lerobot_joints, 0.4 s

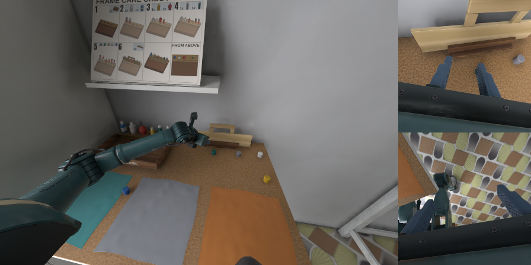R joints 97 96 -75 138 -73 105 -136, 255 -352 180, 0 1 -100, 0 -100 -1, 110. L joints 57 42 -60 100 -144 60 40, 621 171 85, 74 -18 -64, -25 -97 -1, 44. Torso joints 325. Base. Head 18 33. Camera 114 28 473, 80 26 -55, 31 -95 0
{"right_j1.pos": 97.3, "right_j2.pos": 96.2, "right_j3.pos": -74.9, "right_j4.pos": 138.0, "right_j5.pos": -73.1, "right_j6.pos": 105.2, "right_j7.pos": -135.9, "right_grip.pos": 100, "left_j1.pos": 56.7, "left_j2.pos": 41.6, "left_j3.pos": -59.7, "left_j4.pos": 99.5, "left_j5.pos": -143.9, "left_j6.pos": 59.8, "left_j7.pos": 40.5, "left_grip.pos": 40, "t1.pos": 325.0, "forward.pos": 0.0, "left.pos": 0.0, "turn_left.pos": 0.0, "pan.pos": 18.0, "tilt.pos": 33.1}

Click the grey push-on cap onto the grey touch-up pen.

{"right_j1.pos": 97.3, "right_j2.pos": 96.2, "right_j3.pos": -74.9, "right_j4.pos": 138.0, "right_j5.pos": -73.1, "right_j6.pos": 105.2, "right_j7.pos": -135.9, "right_grip.pos": 100, "left_j1.pos": 57.7, "left_j2.pos": 32.4, "left_j3.pos": -62.3, "left_j4.pos": 93.8, "left_j5.pos": -144.1, "left_j6.pos": 57.0, "left_j7.pos": 36.0, "left_grip.pos": 40, "t1.pos": 325.0, "forward.pos": 0.0, "left.pos": 0.0, "turn_left.pos": 0.0, "pan.pos": 18.0, "tilt.pos": 33.1}
